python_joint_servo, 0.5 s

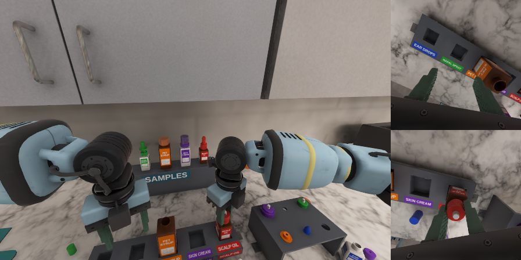R joints 128 26 -97 101 101 -87 35, 475 -87 99, -1 0 -100, 62 -78 0, 28. L joints 140 41 -101 121 -72 86 -74, 401 156 142, 1 0 -100, 47 -88 0, 64. Torso joints 422. Base. Camera 198 0 471, 94 0 -34, 0 -100 0
right.servo_j([2.227, 0.462, -1.688, 1.770, 1.764, -1.518, 0.619])
right.gripper.move(0.028)
left.servo_j([2.446, 0.719, -1.762, 2.120, -1.250, 1.493, -1.296])
left.gripper.move(0.064)
torso.move(0.422)
base.move(0.000, 0.000, 0.000)

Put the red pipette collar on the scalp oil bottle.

right.servo_j([2.283, 0.459, -1.763, 1.773, 1.804, -1.457, 1.710])
right.gripper.move(0.025)
left.servo_j([2.447, 0.718, -1.761, 2.118, -1.249, 1.494, -1.297])
